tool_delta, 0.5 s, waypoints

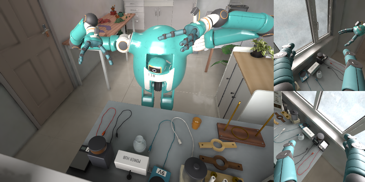R -212 348 644, 16 57 -80, -83 -36 -43, 126, tips 0 -75 146, 12 74 147, -12 74 147. L 124 241 579, -88 21 -43, -41 12 90, 126, tips 0 75 145, 12 -74 147, -12 -74 147. Base. Camera 828, -3 65 76, 100 5 0

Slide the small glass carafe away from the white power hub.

R500500498500500500500 L502502499500500500500 B590464428
